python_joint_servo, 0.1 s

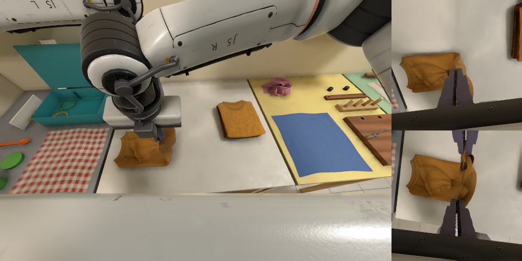R joints 108 -2 -94 106 -86 79 103, 330 106 994, 20 9 -98, 10 -99 -7, 5. L joints 108 32 -103 97 -71 83 68, 455 118 994, -5 -6 -100, 10 -99 5, 4. Torso joints 368. Base. Head 0 57. Camera 140 0 1323, 54 0 -84, 0 -100 0
right.servo_j([1.891, -0.041, -1.635, 1.846, -1.503, 1.384, 1.801])
right.gripper.move(0.005)
left.servo_j([1.887, 0.562, -1.799, 1.694, -1.244, 1.455, 1.182])
left.gripper.move(0.004)
torso.move(0.368)
base.move(0.000, 0.000, 0.000)
head.move(0.000, 0.999)

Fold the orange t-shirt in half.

right.servo_j([1.894, -0.023, -1.640, 1.858, -1.498, 1.393, 1.817])
right.gripper.move(0.000)
left.servo_j([1.879, 0.519, -1.790, 1.661, -1.242, 1.456, 1.166])
left.gripper.move(0.003)
base.move(0.000, 0.000, 0.028)
